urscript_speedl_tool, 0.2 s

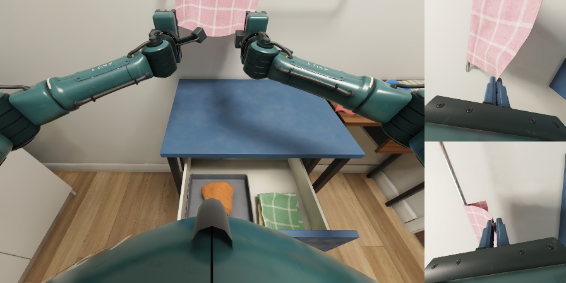R 105 156 590, 1 -4 100, -1 100 4, 8. L -109 153 592, 1 -5 100, 2 100 5, 2. Base. Head 0 48. Camera 593, 0 74 67, 100 0 0

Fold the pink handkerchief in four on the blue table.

speedl(in_tool([0.002, -0.012, -0.103, -0.47, 0.00, -0.01]), a=5) # right
rq_move(243) # right
speedl(in_tool([-0.001, -0.012, -0.102, -0.46, 0.00, 0.00]), a=5) # left
rq_move(255) # left
set_base([0.000, 0.000, 0.00])
set_head([0.00, 0.00])
